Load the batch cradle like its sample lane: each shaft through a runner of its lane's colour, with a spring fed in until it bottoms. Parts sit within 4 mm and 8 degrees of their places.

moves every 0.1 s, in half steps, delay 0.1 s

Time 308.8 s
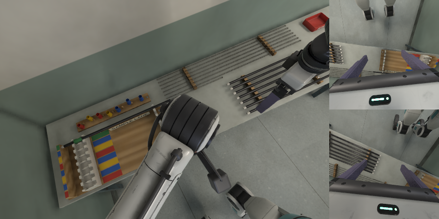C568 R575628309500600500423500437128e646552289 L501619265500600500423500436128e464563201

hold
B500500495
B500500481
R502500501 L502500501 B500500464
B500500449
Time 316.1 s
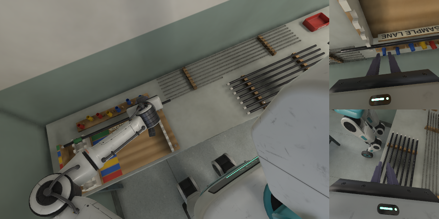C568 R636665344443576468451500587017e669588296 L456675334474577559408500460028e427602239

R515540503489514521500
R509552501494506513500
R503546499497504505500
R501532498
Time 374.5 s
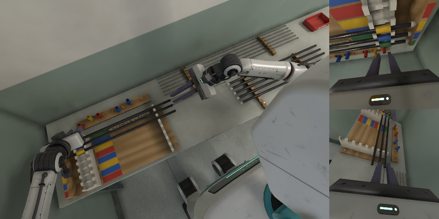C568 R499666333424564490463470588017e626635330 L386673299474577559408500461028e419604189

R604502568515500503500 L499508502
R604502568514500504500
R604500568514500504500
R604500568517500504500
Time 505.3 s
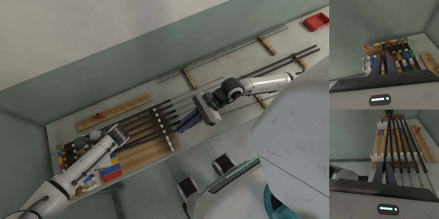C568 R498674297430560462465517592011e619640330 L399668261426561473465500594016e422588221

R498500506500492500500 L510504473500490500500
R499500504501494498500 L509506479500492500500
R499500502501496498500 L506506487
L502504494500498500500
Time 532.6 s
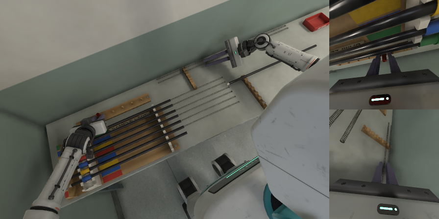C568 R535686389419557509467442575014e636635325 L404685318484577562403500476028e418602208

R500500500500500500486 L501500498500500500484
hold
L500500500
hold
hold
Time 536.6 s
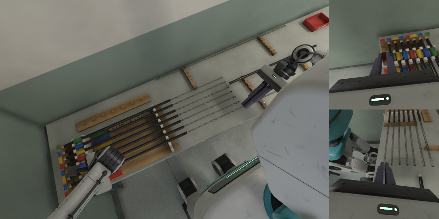C568 R569675322442570459461520590006e665605306 L407669243438573473460500592016e419592198

R492500497
R493500496
R492500495
R491500496
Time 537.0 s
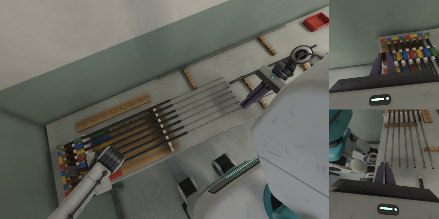C568 R567675321442570459461520590006e665606306 L407669243438573473460500592016e419592198

R492500497
hold
R498500499
hold
hold
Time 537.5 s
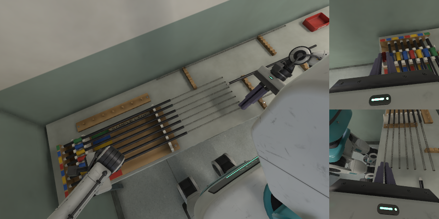C568 R566675320442570459461520590006e665607307 L407669243438573473460500592016e419592198

hold
R481500492 L500504500499500502500
R459502483499502502500 L500506500
R440504475 L499508502499500502500
R428504467 L500510500499500502500
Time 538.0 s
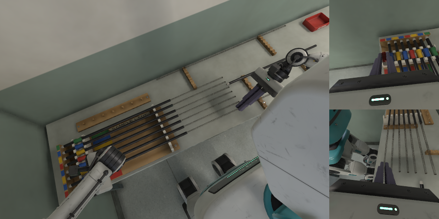C568 R560676318441569459461521590006e662612310 L407670243437572472460500592016e419592199

R414500463 L500508500497500508500
R405498459e446556546 L500506500495500511500
R401500457e435556548 L502504501494500513500e501494539
R403500458e427554545 L502502501497500512500
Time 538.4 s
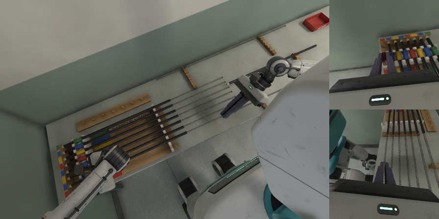C568 R540676309441569459461521590006e651624319 L407672243432567470460500592016e419592206

R403500458 L500504500497500508500
R403498458 L500510500
R413498462 L500510500
R430500468 L500508500500500500500
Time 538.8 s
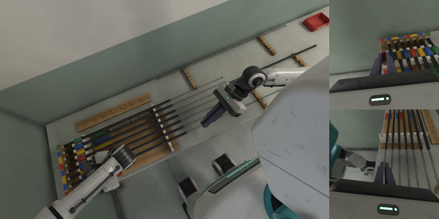C568 R519676299441569458461521590006e631635328 L407673243429563469460500592016e419593209

R452500478
R470500487
R486500496
hold
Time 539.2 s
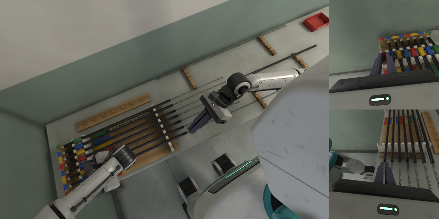C568 R509676295441569459461521590006e623638330 L407674243429563469460500592016e419593210

hold
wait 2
R500500500500500500511 L500500500500500500510
L500500500500500500504
hold
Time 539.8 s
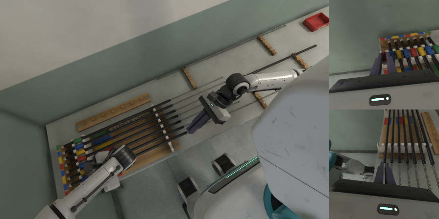C568 R509676295441569459461520590006e623638330 L407674243429563469460500592017e419593210

hold
hold
hold
hold
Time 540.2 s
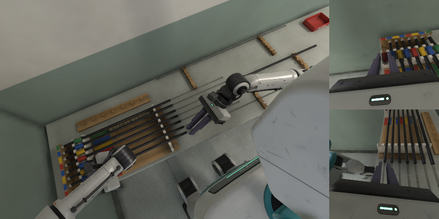C568 R509676295441569459461520590017e623638330 L407674243429563469460500592020e419593210

hold
R511500505 L500490500
R530500513 L500472500
R554500523 L503456502504498498500
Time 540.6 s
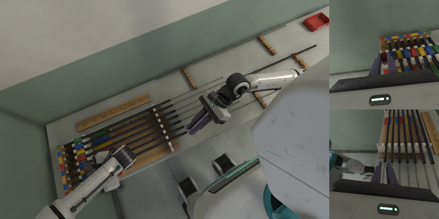C568 R511676296441569459461521590017e627637329 L407672243429563469460500592020e419592208

R578500534 L504450505509492494500
R592502539 L504458508518484488500
R595502541 L510472514529478478500
R596502544 L512482518538472472500
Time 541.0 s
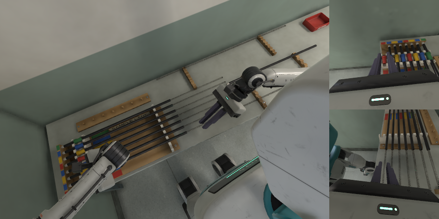C568 R529676304441569459462520590017e646628322 L408663245437572471452494588020e420590198

R597502542 L514482519541468470500
R595502541 L516480523541466470500
R595502541 L515480524542466468500
R589502539 L512480525541468470500
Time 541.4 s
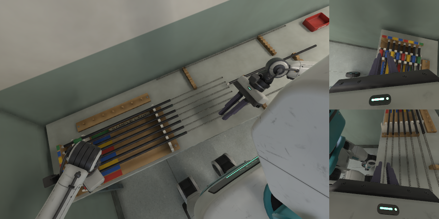C568 R550676313440569459462520590017e660615312 L411658249462591484429483569020e421594185

R578502534 L512480522539470473500
R559502527 L512482522533474476500
R538500515 L510482518528478480500
R521502509 L507486514523482484500
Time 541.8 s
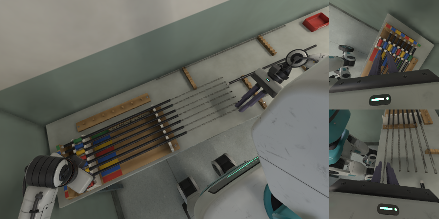C568 R566677320440569459462520590017e665607307 L414654254483598505413483546020e423599175

L504488512519486486500
L503492509514490490500
L504496505508494496500
L501498503504498498500
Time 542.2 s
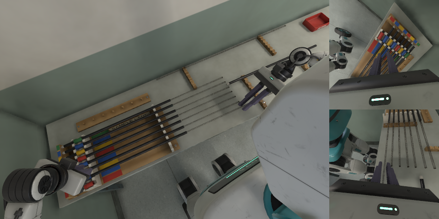C568 R567677321441569459461521590017e665607306 L415652256491598517407486535020e425601172

hold
L500500500
hold
hold
R500500500500500500483
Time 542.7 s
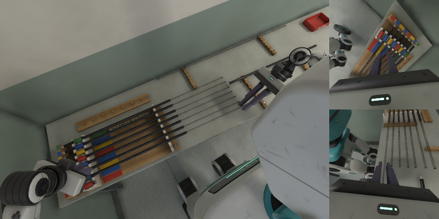C568 R567677321441569459461520590017e665607306 L415651257492598518407486535020e425602171

hold
hold
hold
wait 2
R489500495
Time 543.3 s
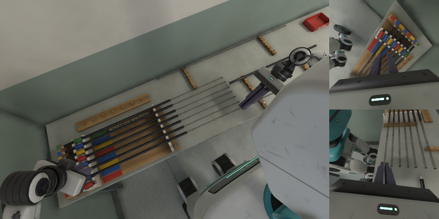C568 R567677321441569459461520590006e665607306 L415651257492598518407486535020e425602171

R472500489
R448500478
R424500467
R409498460
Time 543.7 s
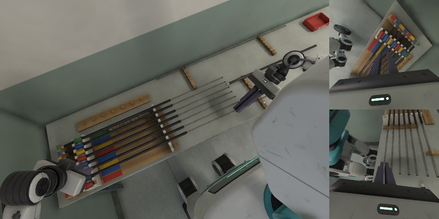C568 R556677316441570459461521590006e661613311 L415651257492598518407486535020e425602171

R405498459e453554543
R405498459
R405498459
R406500457
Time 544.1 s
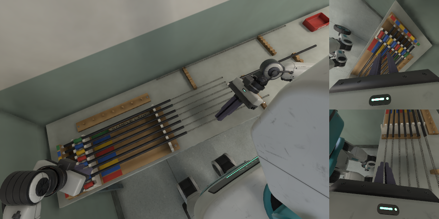C568 R535677307441570459461521590006e648626321 L415651257492598518407486535020e425602171

R405500459
R414498463
R427498469
R446500477
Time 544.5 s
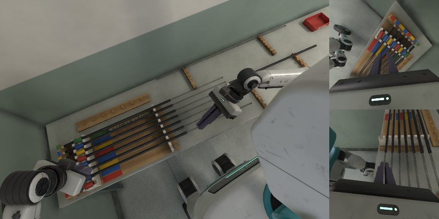C568 R516676298441570459461521590006e630636328 L415651257492598518407486535020e425602171

R465500484
R476500489
R483500493
R489500495
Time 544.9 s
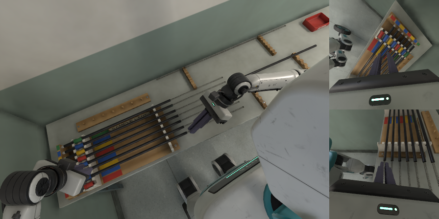C568 R510676295441570459461520590006e624639330 L415651257492598518407486535020e425602171

hold
hold
hold
R495500497499500502511
hold
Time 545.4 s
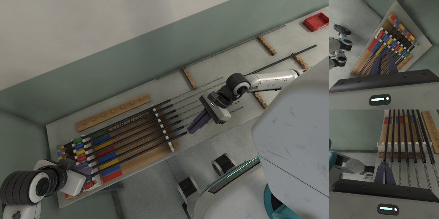C568 R510676295441570459461521590006e623639330 L415651257492598518407486535020e425602171

hold
hold
R506490506
R516472515
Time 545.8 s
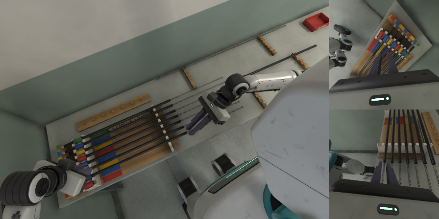C568 R509676295441569458461521590017e624639330 L415651257492598518407486535020e425602171

R533462526502500501500
R553460540503500502500
R575470554507500504500
R590486566510500507500
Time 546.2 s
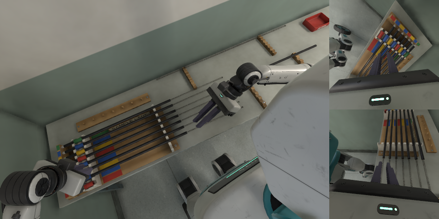C568 R521668304439569461461517591017e636631327 L415651257492598518407486535020e425602171

R600496573512500508500
R602500574512498508500
R602500574512498508500
R602498574512500508500
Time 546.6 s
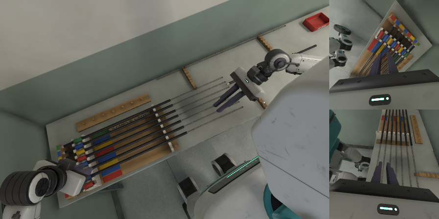C568 R543667321435568467460506591017e657618315 L415651257492598518407486535020e425602171

R602498574514500507500
R603500572514498507500
R602502574513498509500
R601508576512498508500
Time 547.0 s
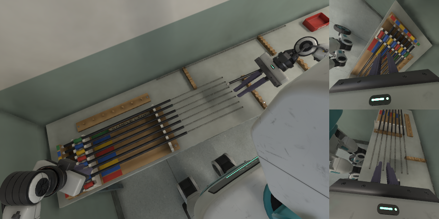C568 R566667337430567474460494592017e666603304 L415651257492598518407486535020e425602171

R601512576513498506500
R600518577514500507500
R597522578513500509500
R595526577512498508500
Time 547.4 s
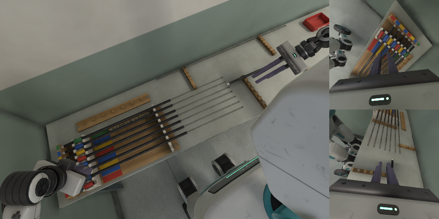C568 R589670355426565481461483590017e667601303 L415651257492598518407486535020e425602171

R592528575511498505500
R589530575511500505500
R579528569511500505500
R566524556509500504500
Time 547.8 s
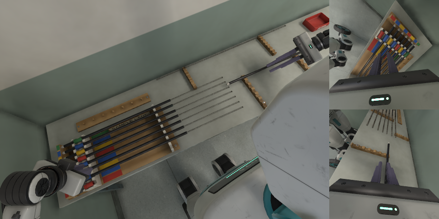C568 R609676371423562485462473588017e663612309 L415651257492598518407486535020e425602171

R546516540508500503500e473534530
R527512525e477518523
R515508514
R504504505500500500500
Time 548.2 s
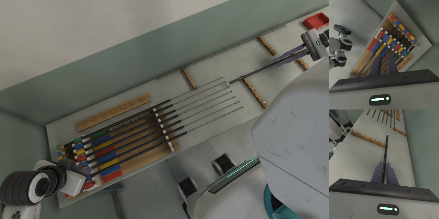C568 R617678378422561488462469587017e658617314 L415651257492598518407486535020e425602171

hold
hold
hold
hold
R497512505
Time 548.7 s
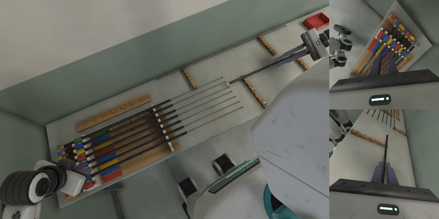C568 R617678378422561488462469587017e657617314 L415651257492598518407486535020e425602171

R493524510
R492530512501498498500
R493528510
R496522507500500500500
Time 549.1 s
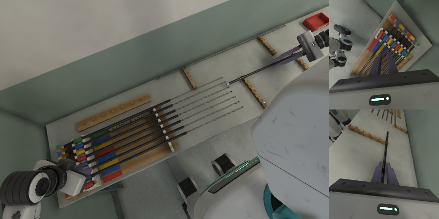C568 R615684380422561487461469587017e653621318 L415651257492598518407486535020e425602171

R497518505
R498510503
hold
hold
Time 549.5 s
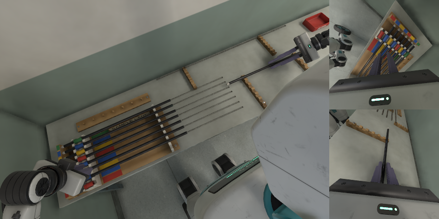C568 R615686381422561487462469587017e651623319 L415651257492598518407486535020e425602171

R500500500500500500483
hold
hold
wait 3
R500496500
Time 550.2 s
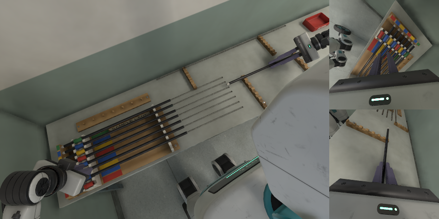C568 R615686381422561487462469587011e651623319 L415651257492598518407486535020e425602171

R502480501
R500458500
R498436496
R492424487498500499500
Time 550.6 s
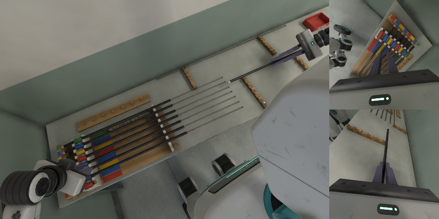C568 R615678380422562487462469587011e655619317 L415651257492598518407486535020e425602171

R472440462491500496500
R449466435484500495500
R434486414478500493500
R427496404474500492500
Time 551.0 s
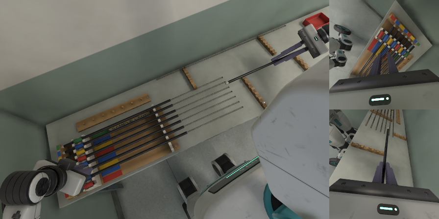C568 R605669367425564481461481590011e664608308 L415651257492598518407486535020e425602171

R424502400475500491500
R423502399475500491500
R423500399475500491500
R423502402475500491500
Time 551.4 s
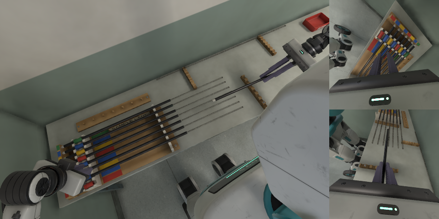C568 R588669345430565469460501592011e667601303 L415651257492598518407486535020e425601171

R421502405477500492500
R416500409478498493500
R408498421483498493500
R400498430489500495500
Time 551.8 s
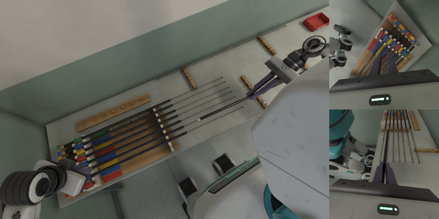C568 R569669325435564459461518590011e666604305 L415651257492598518407486535020e425601171

R394498440
R391498448
R389498451e450562551
R388496453
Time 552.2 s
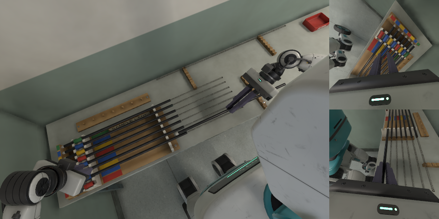C568 R545669312436564457461520590011e658617314 L415651257492598518407486535020e425602171

R388496453500500500500
R390498449
R392498446500502500500
R394498440501504498500
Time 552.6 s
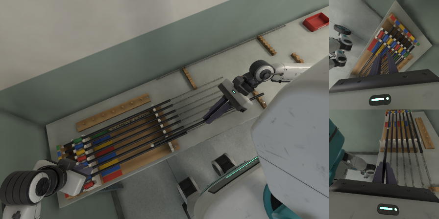C568 R520668301436564457461521590011e638630326 L415651257492598518407486535020e425602171

R400500430501506498500
R407500422501506498500
R414500420499508497500
R420502421499508497500
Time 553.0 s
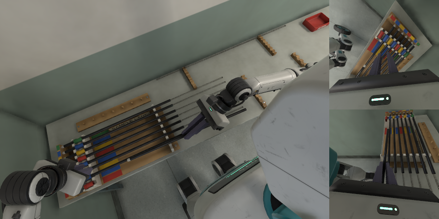C568 R499668284436566461465521592011e613639333 L415651257492598518407486535020e425602171

R429504430501506498500
R442506443501506498500
R453508459e433512489
R460510474500502500500e452506490
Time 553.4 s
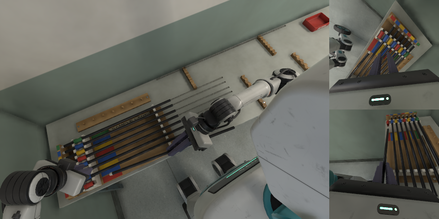C568 R485669271435567464469521593011e592643331 L415651257492598518407486535020e425602171

R463512483
R466514487
R472514491
R478510493
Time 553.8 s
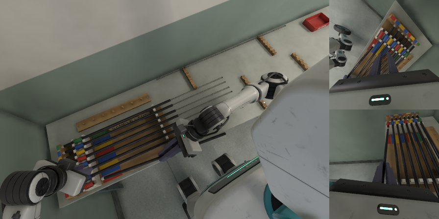C568 R478672268435567464470521593011e585645328 L415651257492598518407486535020e425601171

R489504495
hold
hold
hold
hold
